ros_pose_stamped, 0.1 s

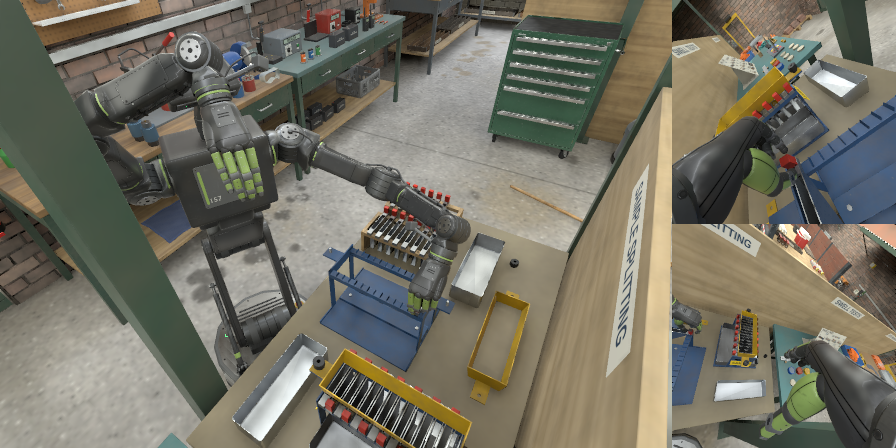R 427 10 625, 0 0 -100, 100 0 0, 96, tips 15 -12 123, 21 106 124, 4 106 125, -13 107 122, -28 104 102. L 605 328 212, 5 -7 -100, -44 89 -8, 15, tips 15 -26 124, 15 -68 126, 6 -44 74, -10 -40 66, -21 -39 59. Base. Camera 1046 -87 1024, -68 31 -67, 45 89 -5
right_pose: {position: {x: 0.4268, y: 0.0097, z: 0.6248}, orientation: {x: 0.707, y: 0.707, z: -0.001, w: 0.000}}
right_gripper: {position: 0.0960}
right_thumb: {thumb_x: 0.0150, thumb_y: -0.0120, thumb_z: 0.1231}
right_index: {index_x: 0.0211, index_y: 0.1056, index_z: 0.1242}
right_middle: {middle_x: 0.0040, middle_y: 0.1063, middle_z: 0.1253}
right_ring: {ring_x: -0.0125, ring_y: 0.1067, ring_z: 0.1216}
right_little: {little_x: -0.0281, little_y: 0.1044, little_z: 0.1022}
left_pose: {position: {x: 0.6046, y: 0.3281, z: 0.2125}, orientation: {x: -0.227, y: 0.973, z: -0.037, w: 0.016}}
left_gripper: {position: 0.0146}
left_thumb: {thumb_x: 0.0152, thumb_y: -0.0264, thumb_z: 0.1240}
left_index: {index_x: 0.0150, index_y: -0.0680, index_z: 0.1256}
left_middle: {middle_x: 0.0065, middle_y: -0.0440, middle_z: 0.0739}
left_ring: {ring_x: -0.0096, ring_y: -0.0403, ring_z: 0.0658}
left_little: {little_x: -0.0212, little_y: -0.0391, little_z: 0.0595}
base: {forward: 0.0000, left: 0.0000, turn_left: 0.000}

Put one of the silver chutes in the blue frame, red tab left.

right_pose: {position: {x: 0.4266, y: 0.0097, z: 0.6248}, orientation: {x: 0.707, y: 0.707, z: -0.001, w: 0.001}}
left_pose: {position: {x: 0.6045, y: 0.3280, z: 0.2111}, orientation: {x: -0.227, y: 0.973, z: -0.034, w: 0.012}}
left_gripper: {position: 0.0150}
left_thumb: {thumb_x: 0.0151, thumb_y: -0.0265, thumb_z: 0.1240}
left_index: {index_x: 0.0149, index_y: -0.0673, index_z: 0.1253}
left_middle: {middle_x: 0.0064, middle_y: -0.0440, middle_z: 0.0737}
left_ring: {ring_x: -0.0097, ring_y: -0.0402, ring_z: 0.0661}
left_little: {little_x: -0.0206, little_y: -0.0390, little_z: 0.0595}
base: {forward: 0.0000, left: 0.0001, turn_left: 0.000}
